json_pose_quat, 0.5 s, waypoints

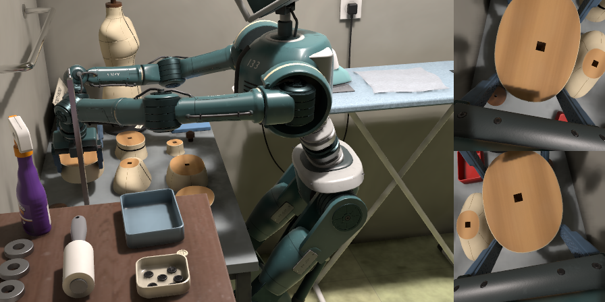R 608 -148 106, -2 47 -88, 100 5 0, 101. L 599 -12 107, 3 -35 -94, -100 -6 0, 101. Base. Camera 353 1585 872, -9 -90 -42, -99 11 -3
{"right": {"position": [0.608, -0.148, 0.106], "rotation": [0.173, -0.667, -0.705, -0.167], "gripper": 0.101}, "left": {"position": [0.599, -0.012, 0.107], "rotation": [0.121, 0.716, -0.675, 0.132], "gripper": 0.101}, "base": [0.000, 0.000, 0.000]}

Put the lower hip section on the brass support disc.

{"right": {"position": [0.506, -0.113, 0.274], "rotation": [0.167, -0.700, -0.671, -0.178], "gripper": 0.097}, "left": {"position": [0.509, 0.019, 0.275], "rotation": [0.132, 0.683, -0.707, 0.126], "gripper": 0.096}}
